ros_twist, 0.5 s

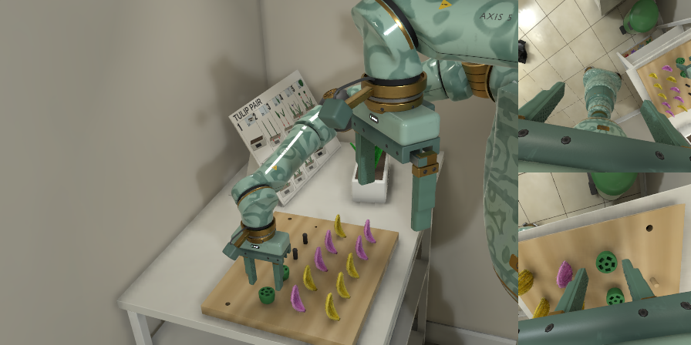R 509 -308 86, -1 -1 -100, 71 -71 0, 50. L 446 64 471, 0 0 -100, 0 -100 0, 110. Base. Camera 756 550 817, -26 -85 -47, -94 34 -10

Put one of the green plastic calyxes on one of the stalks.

right_twist: {linear: {x: -0.001, y: -0.005, z: -0.040}, angular: {x: 0.01, y: -0.02, z: 0.00}}
right_gripper: {position: 0.050}
left_twist: {linear: {x: 0.000, y: 0.000, z: 0.000}, angular: {x: 0.00, y: 0.00, z: 0.00}}
left_gripper: {position: 0.110}
cmd_vel: {linear: {x: 0.000, y: 0.000}, angular: {z: 0.000}}
